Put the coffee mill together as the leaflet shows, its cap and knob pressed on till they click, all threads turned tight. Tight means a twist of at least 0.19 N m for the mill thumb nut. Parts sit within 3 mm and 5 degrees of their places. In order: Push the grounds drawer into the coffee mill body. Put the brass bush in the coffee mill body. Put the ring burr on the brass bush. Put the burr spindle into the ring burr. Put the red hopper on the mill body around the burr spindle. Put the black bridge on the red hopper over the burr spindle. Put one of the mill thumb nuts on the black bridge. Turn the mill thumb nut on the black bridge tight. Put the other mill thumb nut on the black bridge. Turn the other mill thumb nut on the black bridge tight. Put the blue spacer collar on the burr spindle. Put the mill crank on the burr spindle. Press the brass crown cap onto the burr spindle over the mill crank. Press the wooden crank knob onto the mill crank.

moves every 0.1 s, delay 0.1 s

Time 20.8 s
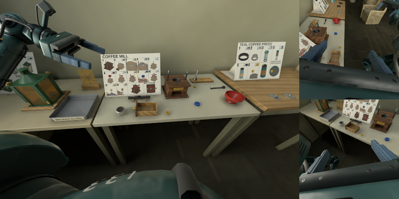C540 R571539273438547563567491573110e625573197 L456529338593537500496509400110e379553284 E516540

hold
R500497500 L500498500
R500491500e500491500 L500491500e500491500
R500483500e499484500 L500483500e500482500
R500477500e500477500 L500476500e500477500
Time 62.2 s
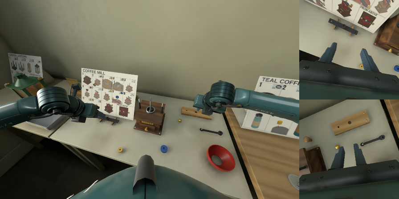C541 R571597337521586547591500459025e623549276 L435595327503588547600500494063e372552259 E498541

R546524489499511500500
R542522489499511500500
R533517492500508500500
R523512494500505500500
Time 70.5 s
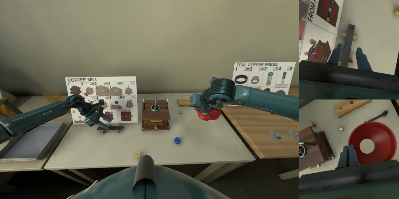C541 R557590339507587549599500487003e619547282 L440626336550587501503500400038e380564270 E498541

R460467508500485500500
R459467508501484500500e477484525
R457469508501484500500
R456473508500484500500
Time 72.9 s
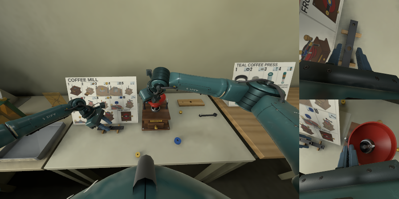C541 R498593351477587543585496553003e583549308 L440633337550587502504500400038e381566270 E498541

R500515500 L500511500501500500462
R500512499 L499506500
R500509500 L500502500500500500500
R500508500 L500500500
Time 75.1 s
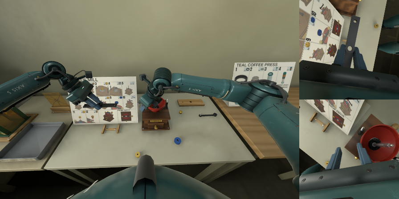C541 R494594337468592522550497586041e584550307 L439583337550587502504500400022e377551271 E498541

R493512472497467494500 L500449501
R494516474497468493500 L502449501
R495518475498467493500 L511451502
R496519475499467493500 L521459504
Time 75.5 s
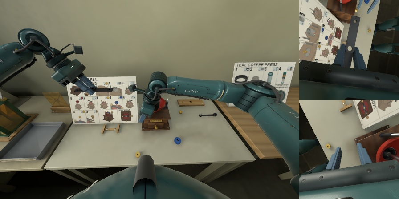C541 R491599326470595505508497600041e581551308 L440563337550587502504500400022e379544274 E498541

R497519476500468493500 L534479507
R496520477501468493500 L544499509
R495520478502467493500 L548513509
R496519478503468493500 L547519508
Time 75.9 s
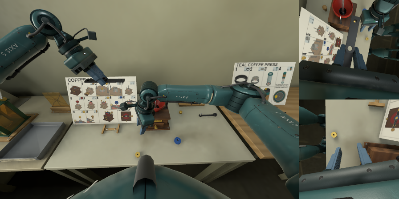C541 R489609315483598493453498588041e573553310 L459557340550587501503500400022e389541287 E498541

R496519478504468494500 L547520508
R496518479505468494500 L546520509
R496518479505467495500 L547520509
R496519480505468496500 L546520509
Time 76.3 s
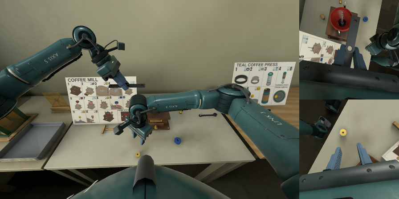C541 R487617306494600494420499560041e566554311 L477565344550587501504499400022e397543294 E498541

R496522483505472497500 L546520508501500500500
R496524486505477498500 L546521508
R498524491503487499500 L541523508e530506513
R499520497 L534525507e526506510
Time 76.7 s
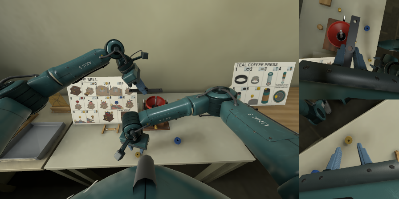C541 R485628299500600500403500523041e558558311 L500576348550587501503500400022e415547303 E498541

R500511500 L519523504
R500504500500500500500 L506519501
L500511500
hold
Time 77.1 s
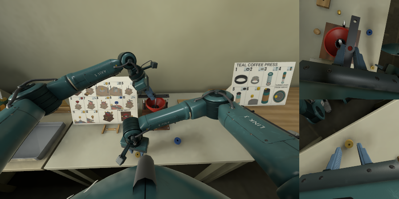C541 R485631299500600500403500523041e558560310 L505584349550587502504500400022e419550304 E498541

hold
hold
R500506501 L503500508
R500512501 L508501515
R501515501 L510502517
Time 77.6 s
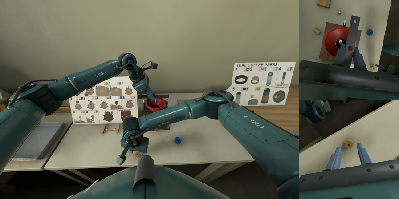C541 R485632299500600500403500523041e558560310 L506585351550587502504500400022e420550305 E498541

R501514501 L508501515
R500513500 L504500509
R499510499
L500502500
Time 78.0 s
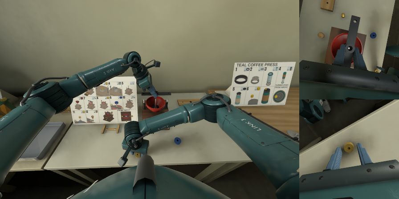C541 R486639299500600500403500523041e557564309 L509585357550587502504500400022e426550307 E498541

R500501500 L500505499
L500507500
L500507500
L500509500
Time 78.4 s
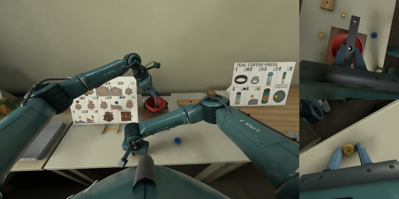C541 R485640299500600500403500523041e557564309 L509588357550587502504500400022e426551306 E498541

L499511500
L499511500
L499510500
L500509500
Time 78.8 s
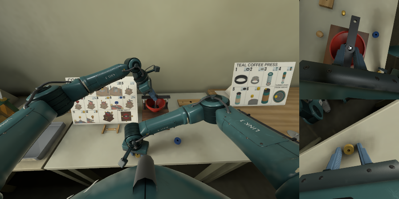C541 R485640299500600500403500523041e557564309 L509592357550587502504500400022e426553306 E498541

L500508500
L500508500
L499509500
L499510499
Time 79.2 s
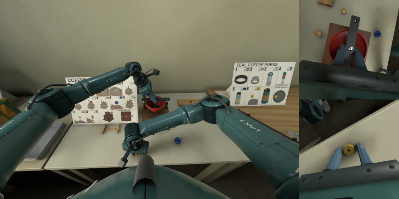C541 R485640299500600500403500523041e557564309 L509596357550587502504500400022e426555306 E498541

L499510500
L499506500
hold
hold
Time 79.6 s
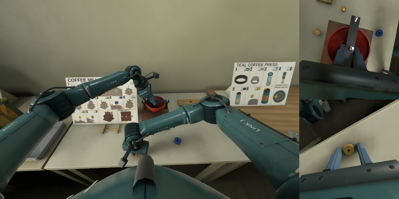C541 R485640299500600500403500523041e557564309 L509600357550586502504500400022e426557305 E498541

R500500500500500500460 L499501500500500500510
L499501500500501500509
hold
L500500500500500500500
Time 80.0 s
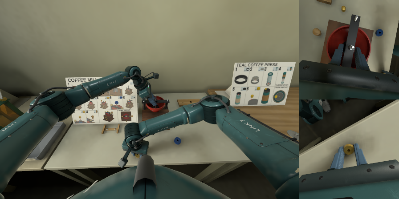C541 R486640299500600500403500523023e557564309 L508600357550586501503500400031e426557305 E498541

hold
hold
R500494500 L500494500
R500484500 L500484500
